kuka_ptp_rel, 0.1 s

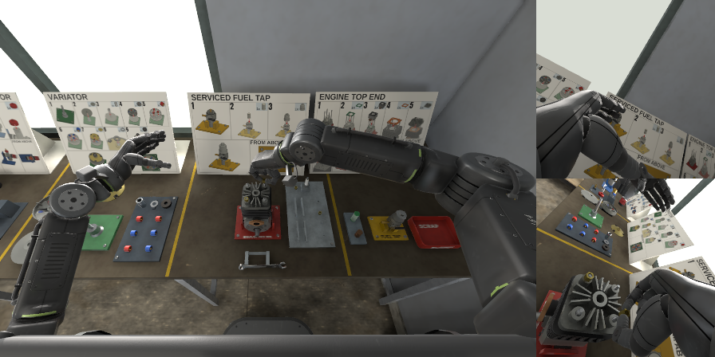R joints 70 32 -83 105 68 -53 8, 479 12 198, 0 0 -100, 42 91 0, 1, tips 14 28 90, 16 47 91, 6 38 53, -8 36 47, -19 35 42. L joints -7 34 14 116 85 -37 31, 504 255 299, 38 -90 -22, -92 -35 -17, 81, tips 13 10 103, 18 -89 104, 3 -89 105, -11 -90 102, -24 -88 86. Torso joints 814. Base. Head 0 53. Camera 128 1 676, 60 0 -80, 0 -100 0

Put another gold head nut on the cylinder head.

R: PTP_REL {A1 -0.13, A2 -0.05, A3 -0.05, A4 -0.04, A5 -0.16, A6 0.08, A7 0.04}
R: GRIP(0.0)
